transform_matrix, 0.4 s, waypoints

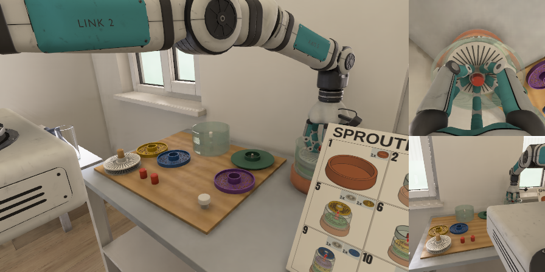R 788 -186 112, 0 0 -100, 0 100 0, 27, tips 0 -21 147, 21 -7 146, 13 18 146, -13 18 147, -21 -7 146. Base. Camera 81 -386 434, 67 64 -36, 67 -74 -6
matrix: -1.000 -0.001 -0.001 0.788 -0.001 1.000 -0.002 -0.186 0.001 -0.002 -1.000 0.112; gripper: 0.027; thumb: 0.000 -0.021 0.147; index: 0.021 -0.007 0.146; middle: 0.013 0.018 0.146; ring: -0.013 0.018 0.147; little: -0.021 -0.007 0.146
base: 0.000 0.000 0.000

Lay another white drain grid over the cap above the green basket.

matrix: -1.000 0.006 0.002 0.787 0.006 1.000 0.005 -0.186 -0.002 0.005 -1.000 0.112; gripper: 0.033; thumb: 0.000 -0.025 0.147; index: 0.024 -0.007 0.146; middle: 0.016 0.021 0.147; ring: -0.015 0.021 0.147; little: -0.024 -0.008 0.146
